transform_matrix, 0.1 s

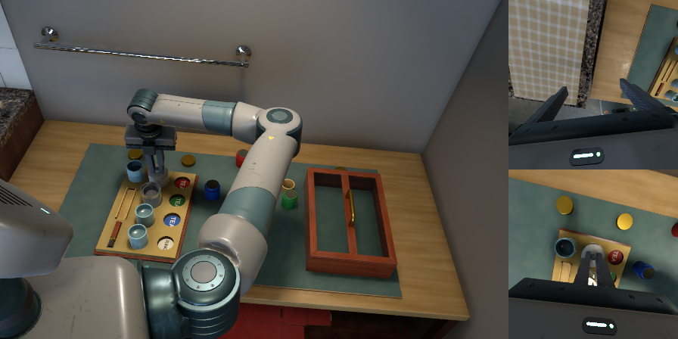R 653 -209 84, 13 -4 -99, -26 -96 1, 14. L 648 275 280, 0 0 -100, 0 -100 0, 128. Base. Camera -227 -185 1015, 64 -24 -73, -27 -96 8
right matrix: 0.956 -0.263 0.132 0.653 -0.260 -0.965 -0.041 -0.209 0.138 0.005 -0.990 0.084; gripper: 0.014
left matrix: 1.000 0.000 -0.002 0.648 0.000 -1.000 0.001 0.275 -0.002 -0.001 -1.000 0.280; gripper: 0.128
base: 0.000 0.000 0.000

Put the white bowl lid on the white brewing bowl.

right matrix: 0.956 -0.262 0.133 0.653 -0.259 -0.965 -0.041 -0.209 0.139 0.005 -0.990 0.082; gripper: 0.000
